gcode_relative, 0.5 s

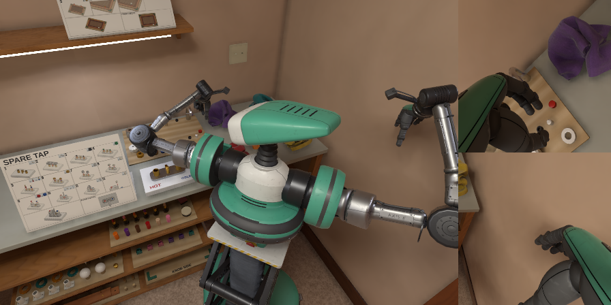R 331 -371 388, 0 0 -100, 100 0 0, 96, tips 15 -12 123, 21 106 124, 4 106 125, -13 107 122, -28 104 102. L 415 436 185, -2 1 -100, -77 -64 0, 29, tips 15 -25 125, 23 -69 125, 6 -69 125, -10 -40 66, -21 -39 60. Base. Camera -561 -164 920, 68 33 -66, 43 -90 0

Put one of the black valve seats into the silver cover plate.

T2 G91 G1 X20.9 Y102.7 Z-42.2 A-0.5 B-0.1 C14.9 S29.6
